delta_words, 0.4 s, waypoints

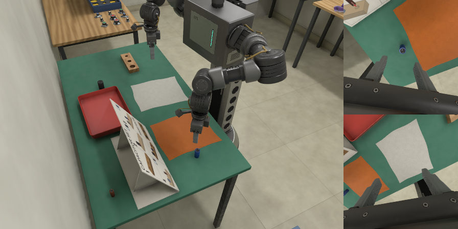R -100 720 1174, 0 100 0, -10 0 99, 91. L 116 860 723, 0 100 0, 28 0 96, 59. Base. Camera 1032, 0 71 70, 100 0 0

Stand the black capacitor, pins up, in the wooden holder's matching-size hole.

R left 49 down 25 away 11 cw 40 close 16 L right 11 down 67 away 5 tipaway 0 close 6 B500500500
